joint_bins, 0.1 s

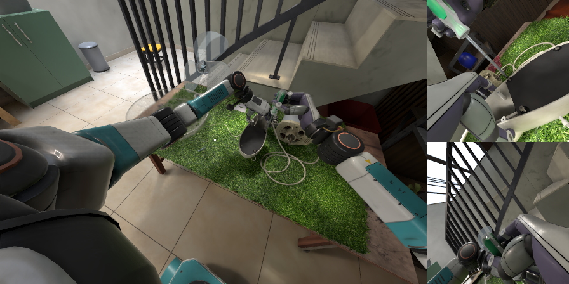R joints 61 31 -62 94 -38 2 165, 631 89 271, -1 99 -12, 96 5 29, 9, tips 17 33 121, 22 60 122, 5 55 120, -12 55 118, -27 56 107. L joints 62 24 -33 61 81 -72 -75, 697 130 94, 20 -15 -97, -13 97 -18, 70, tips 15 -7 122, 21 -96 121, 4 -89 123, -13 -87 119, -28 -88 105. Torso joints 185. Camera 174 42 544, 53 35 -77, 55 -84 0

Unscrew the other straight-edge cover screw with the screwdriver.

131 123 134 115 119 156 136 0 128 128 128 128 128 128 128 128 128 128 128 128 128 128 128 128 128 128 129 128 128 129 153 128 128 128 128 128 128 128 128 128 128 128 128 128 128 128 127
